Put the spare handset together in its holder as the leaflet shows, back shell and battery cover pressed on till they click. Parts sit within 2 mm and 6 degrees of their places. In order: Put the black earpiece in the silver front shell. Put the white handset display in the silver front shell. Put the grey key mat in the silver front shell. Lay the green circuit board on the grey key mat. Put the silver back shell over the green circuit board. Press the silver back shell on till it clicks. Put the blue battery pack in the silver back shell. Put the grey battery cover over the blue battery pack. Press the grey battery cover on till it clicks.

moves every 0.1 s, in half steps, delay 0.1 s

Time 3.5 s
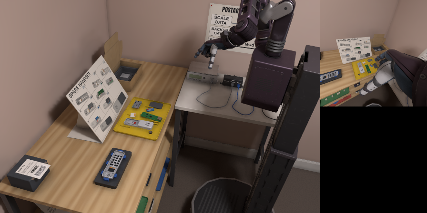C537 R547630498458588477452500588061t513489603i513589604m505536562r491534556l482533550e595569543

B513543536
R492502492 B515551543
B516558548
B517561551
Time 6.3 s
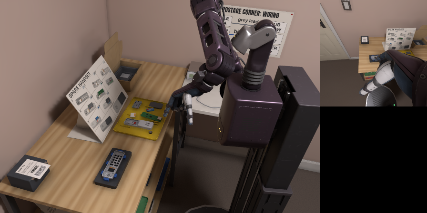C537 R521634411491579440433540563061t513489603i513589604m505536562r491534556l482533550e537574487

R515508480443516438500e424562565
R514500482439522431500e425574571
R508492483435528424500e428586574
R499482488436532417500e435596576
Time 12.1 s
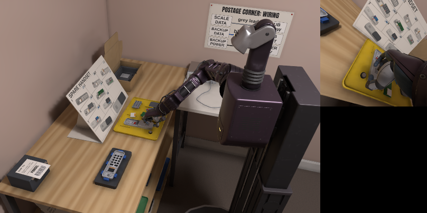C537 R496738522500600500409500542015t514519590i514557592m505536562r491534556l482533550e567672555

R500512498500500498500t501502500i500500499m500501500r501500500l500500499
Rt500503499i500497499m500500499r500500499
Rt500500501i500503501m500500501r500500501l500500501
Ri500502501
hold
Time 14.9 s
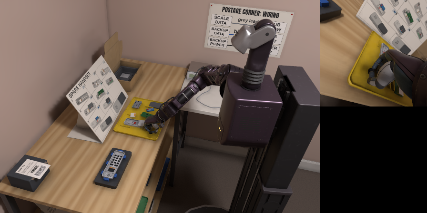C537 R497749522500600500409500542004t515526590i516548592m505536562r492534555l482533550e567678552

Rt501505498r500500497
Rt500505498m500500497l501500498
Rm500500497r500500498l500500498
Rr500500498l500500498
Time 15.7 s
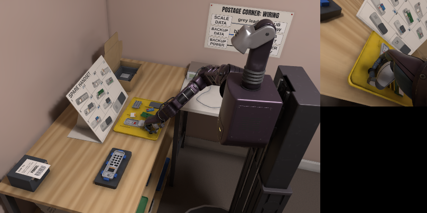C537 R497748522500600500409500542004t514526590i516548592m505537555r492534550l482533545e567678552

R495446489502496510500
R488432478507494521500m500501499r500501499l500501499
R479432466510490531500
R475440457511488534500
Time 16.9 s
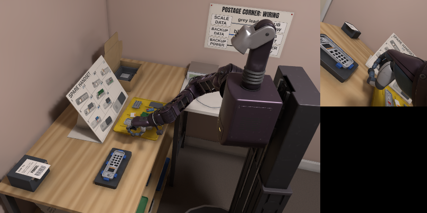C537 R473725487460592502408460506004t515526591i516548592m505538554r491535548l482535544e553689540

R443502391500468502500e432520443
R443506391502468500500
R446510394504468493500
R449514397506470484500
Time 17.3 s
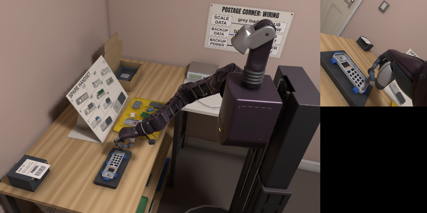C537 R462726466462592495409461486004t515526591i516548592m505538554r491535548l482535544e539692528

R455516410508474475500
R463516429509478469500
R472516445510484465500
R479516456509488463500e438460450
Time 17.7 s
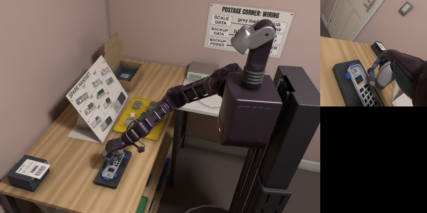C537 R455730450484599497406484469004t515526591i516547592m505538554r491535548l482535544e524688516

R485520465508490467500
R488526476506492474500
R494530485504496484500
R498528492502498493500
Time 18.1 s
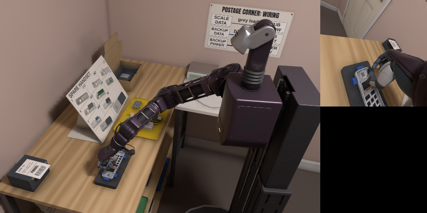C537 R453735446500600500406500465004t515526591i516547592m505538554r491535548l482535544e517683508

R501520496
hold
R501502498
hold
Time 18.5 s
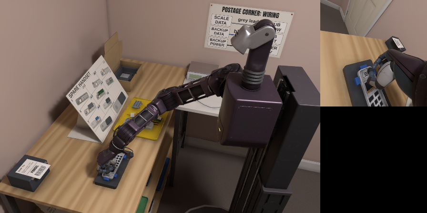C537 R453737446500600500407500464004t515526591i516548592m505538554r491535548l482535544e517684507

hold
hold
hold
R504498499
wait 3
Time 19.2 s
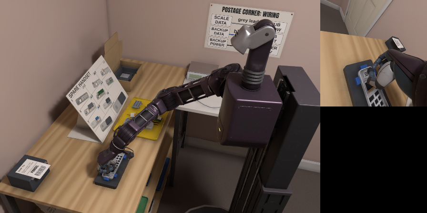C537 R453737446500600500407500464004t515526591i516548592m505538554r491535548l482535544e517684507

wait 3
R500512500
R500522500
R502528500
R502522500
R501516498
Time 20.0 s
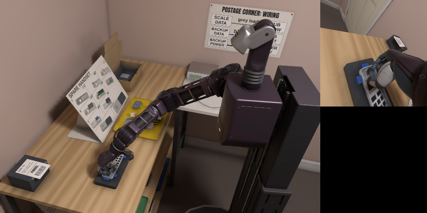C537 R453741447500600500407500464004t515526591i516548592m505538554r491535548l482535544e518686506

R501510498
R501506498
hold
hold
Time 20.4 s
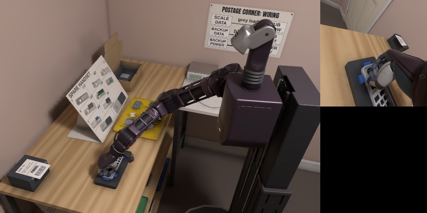C537 R453743447500600500407500464004t515526591i516548592m505538554r491535548l482535544e519687505

Rt500502499i500498499
Rt501500500i500499500
Rt500498500i500502500
Rt500496500i500505500
Rt500496500
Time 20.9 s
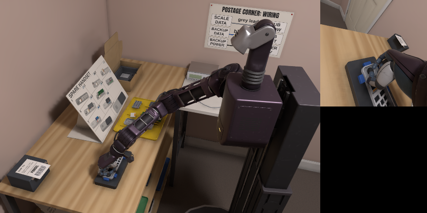C537 R453743447500600500407500464005t515525590i516548592m505538554r491535548l482535544e519687505

Rt500499500
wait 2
R501496498i500502501
R501492498i499502501
R500482498
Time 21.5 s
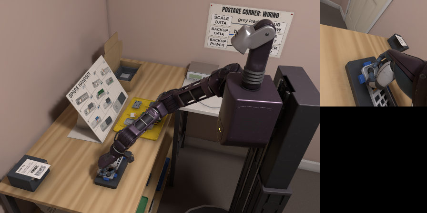C537 R453743446500600500407500464010t515523590i516553592m505538554r491535548l482535544e519687505

R500470500t500501500i499502500m500499503r500500501l500500501
R502462500m500500505l500500503
R501456498m500500505r500499505
R501460498m500500505l501498504
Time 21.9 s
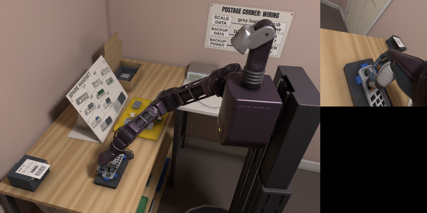C537 R453737447500600500407500464009t515524591i515555592m505537558r491535549l482534546e518684507

R501470498r500500503e490482509
R501482498r500500502l501499502
Rr500500502l500500501
Rl500500501
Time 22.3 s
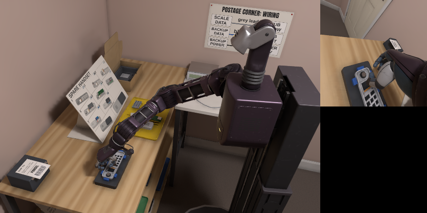C537 R453732447500600500407500464009t515524590i515555592m505537562r491534554l482533549e516682508

hold
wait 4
R501486512501500504500t499492500i499507499
R503472528501498510500
R502462557499494521500t499494500
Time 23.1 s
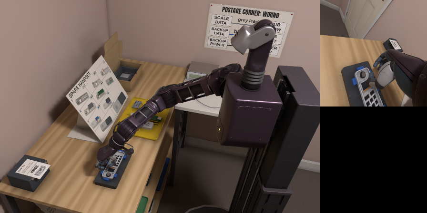C537 R453731448498600500407499464015t514520591i514558592m505537562r491534555l482533550e517681511

R504462581499490529500
R505464602501490535500
R507466610501492535500
R508468613502494532500
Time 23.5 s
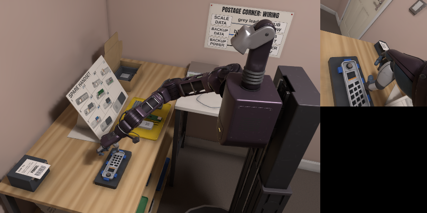C537 R453723467476597500412478459020t514517591i514562591m505537562r491534555l482533550e527680529

R510472613503498526500
R513478614505502519500e564470573
R514480614505508513500e560464565
R514480612504512507500
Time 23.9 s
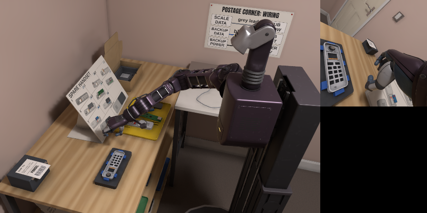C537 R454718487463593502415467458020t514517591i514562591m505537562r491534555l482533550e540674543

R512478612503514503500
R510476613504516501500
R511476615504518499500
R513484614502518493500
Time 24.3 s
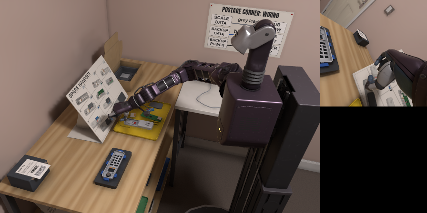C537 R456714509461592508413466465020t514517591i514562591m505537562r491534555l482533550e549667552

R514496614499518490500
R519518609494520483500
R527540600490520478500
R531558591489520474500
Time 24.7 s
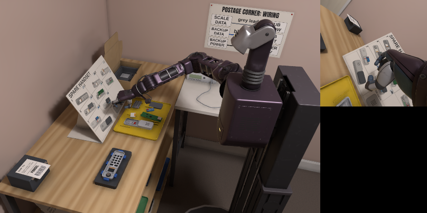C537 R460715531470595510406473477020t514517591i514562591m505537562r491534555l482533550e555660556

R534570584489520472500
R535578574486518470500e491496498
R535578565489516472500
R527564549490514478500
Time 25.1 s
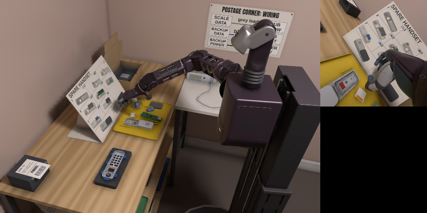C537 R467729547490599504401490491020t514517591i514562591m505537562r491534555l482533550e554660556

R521552534494510483500
R513538517498506490500
R506526509
R502514501500502498500
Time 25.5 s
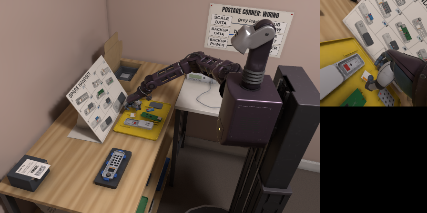C537 R471740554500600500400500497020t514517591i514562591m505537562r491534555l482533550e552662555

hold
hold
hold
hold
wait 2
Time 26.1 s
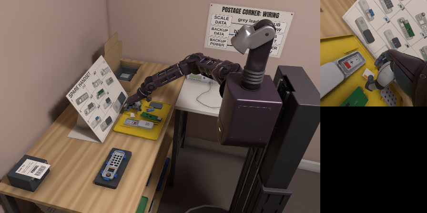C537 R471741554501600500400501498020t514517591i514562591m505537562r491534555l482533550e552663554

R498518499
R496538501502500501500
R496544499
R498534499
R501522498
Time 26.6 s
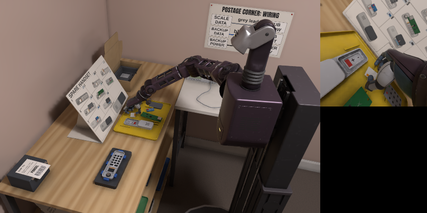C537 R470747554500600500400500498020t514517591i514562591m505537562r491534555l482533550e549667552

R501514498
hold
R501502498
hold
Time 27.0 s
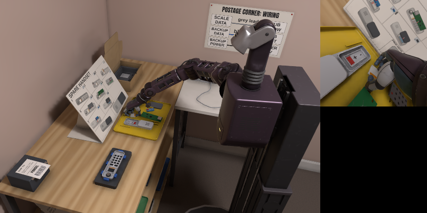C537 R470750554500600501400500498020t514517590i514562591m505537562r491534555l482533550e548669551

Rt501505500i501495500
hold
hold
Ri500496500
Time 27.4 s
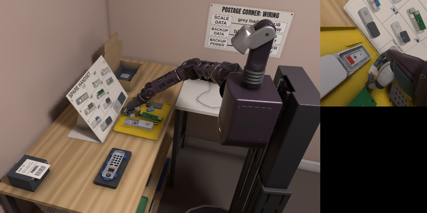C537 R470750555500600501400500498015t514520590i514558591m505537562r491534555l482533550e549669551

Rt500499500i500498500
Rt499502499i500496498m500500498r500500499l500500499
Rm500500497r500500498l501500498
Rt500504500i501496499
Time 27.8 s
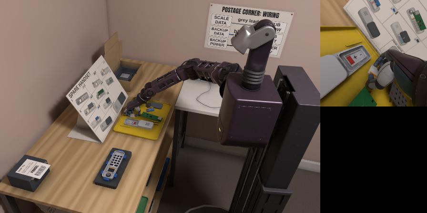C537 R470750554500600501400500498014t514520590i514557591m505537561r491534554l482533549e549669551

Rt500504499i501495499m500500497r500500498l501500498
Rt500505499i501494499r500500498l500500498
Rt500506498i501493498m500500497r500500498
R501498498t500507498i501492497r500500498l500500498
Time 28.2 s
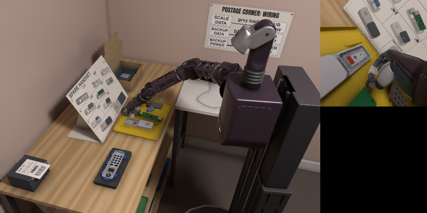C537 R470750554500600501400500498014t514521591i515557592m505537557r491534552l482533547e549669551

R501480496
R500458494501498504500m500500498r500500498l501501498
R501436487507490513500
R502424477511482520500
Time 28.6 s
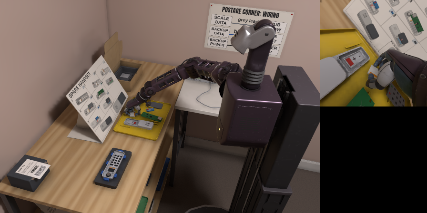C537 R470743554497600502400497495014t514521591i514557592m505537555r492534549l482534545e551665554

R502428467517478525500m500501498r500501498l500501499
R500438459517476525500
R499450449517472525500
R497456439516470521500
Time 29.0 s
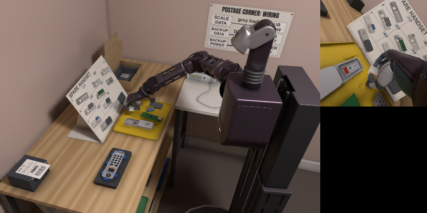C537 R470732548482598511403484481014t514521591i514557592m505538553r492535548l482534544e559661557

R493464423515466517500
R488470412512464514500
R485476399508464508500
R485480390507462504500r500501499l500501499
